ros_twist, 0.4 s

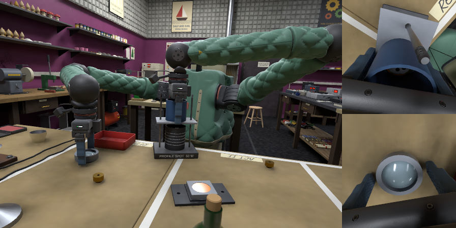R 856 -65 17, 0 0 -100, -82 -57 1, 90. L 651 146 130, 0 0 -100, -82 -57 0, 79. Base. Camera 1277 449 280, -87 -45 -19, -47 88 4

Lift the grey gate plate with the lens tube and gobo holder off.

right_twist: {linear: {x: -0.008, y: 0.008, z: 0.053}, angular: {x: 0.01, y: -0.01, z: -0.02}}
right_gripper: {position: 0.090}
left_twist: {linear: {x: -0.002, y: 0.001, z: 0.223}, angular: {x: 0.00, y: 0.00, z: 0.00}}
left_gripper: {position: 0.070}
cmd_vel: {linear: {x: 0.000, y: 0.000}, angular: {z: 0.000}}
